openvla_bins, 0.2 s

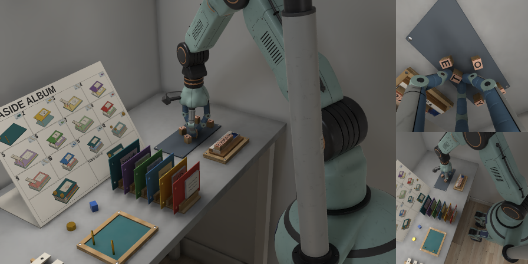R -8 -13 1524, 3 87 49, 19 -49 85, 15, tips 0 -30 147, 8 3 147, -7 3 147. Base. Camera 779, -2 -87 -49

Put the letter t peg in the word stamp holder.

128 117 121 128 128 128 0 128 128 128 128 128 128 128 128 128 128 128 128
